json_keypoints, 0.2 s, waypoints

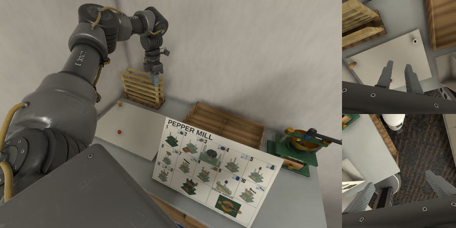R 518 -364 1166, 0 0 -100, 0 -100 0, 110. L 566 576 1087, 0 0 -100, -31 -95 0, 27. Base. Head 42 44. Camera 112 55 1527, 53 48 -70, 67 -74 0
{"right": {"points": [518.3, -363.8, 1286.1, 518.1, -298.8, 1166.1, 518.0, -428.8, 1166.1]}, "left": {"points": [566.2, 575.8, 1207.3, 559.0, 554.2, 1087.2, 573.4, 598.4, 1087.4]}, "base": [0.0, 0.0, 0.000], "head": [0.733, 0.768]}

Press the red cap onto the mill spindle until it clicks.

{"right": {"points": [517.8, -364.8, 1285.6, 517.7, -299.8, 1165.6, 517.7, -429.8, 1165.6]}, "left": {"points": [566.7, 575.4, 1207.5, 558.7, 554.0, 1087.4, 573.4, 598.2, 1087.6]}, "base": [0.0, 0.0, 0.093]}
